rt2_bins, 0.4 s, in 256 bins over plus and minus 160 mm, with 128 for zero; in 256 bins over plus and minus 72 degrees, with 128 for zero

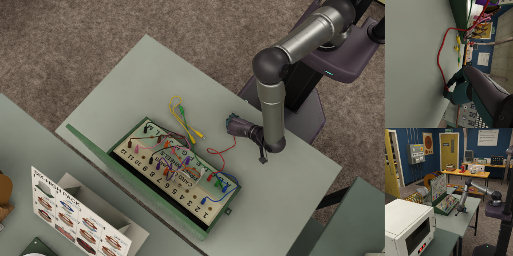R 420 -106 832, -57 -49 -66, 64 -77 1, 0, tips 15 38 124, 16 60 126, 7 44 68, -10 40 59, -21 40 54. Base. Camera 913 64 2192, -25 -20 -95, -60 80 -1

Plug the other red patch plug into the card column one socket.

0 129 130 141 128 128 125 254 128 128 128 128 128 128 128 128 125 128 129 127 128 129 126 128 128 128
